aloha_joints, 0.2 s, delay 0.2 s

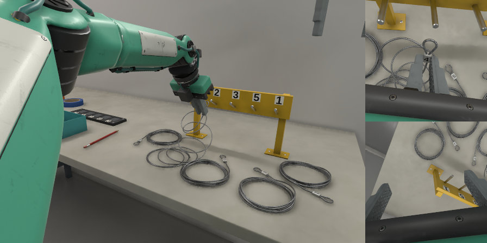R joints 138 22 -125 61 -46 102 -151, 656 -223 364, 0 0 -100, 0 100 0, 110. L joints 109 12 -115 51 -52 54 -16, 842 38 138, 35 -42 -83, -73 -69 4, 10. Torso joints 452. Camera 171 196 333, 94 -14 -32, -14 -99 2
[1.901, 0.216, -2.011, 0.898, -0.903, 0.941, -0.276, 0.09, 2.412, 0.387, -2.180, 1.060, -0.810, 1.776, -2.630, 1.00, 0.452]

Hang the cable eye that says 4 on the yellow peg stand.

[1.925, 0.204, -2.041, 0.902, -0.842, 0.915, -0.106, 0.00, 2.412, 0.386, -2.180, 1.059, -0.810, 1.776, -2.630, 1.00, 0.452]
